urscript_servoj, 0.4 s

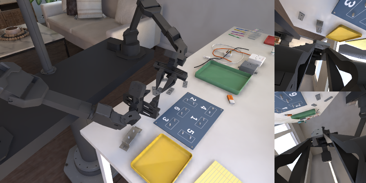R joints 37 47 74 108 55 -124, 484 41 156, 4 100 -7, -100 4 2, 44. L joints 26 32 80 63 59 -96, 490 87 154, -4 -83 -55, 100 -3 -3, 24. Camera 731 -447 613, -43 64 -63, 83 56 1
servoj([0.6375, 0.8160, 1.2862, 1.8878, 0.9586, -2.1633]) # right
rq_move(85) # right
servoj([0.4534, 0.5651, 1.3999, 1.1066, 1.0331, -1.6785]) # left
rq_move(163) # left

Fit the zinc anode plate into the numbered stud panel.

servoj([0.5709, 0.6260, 1.5061, 1.8842, 0.9331, -2.1626]) # right
rq_move(74) # right
servoj([0.4393, 0.5055, 1.4484, 0.9797, 0.9783, -1.5298]) # left
rq_move(201) # left
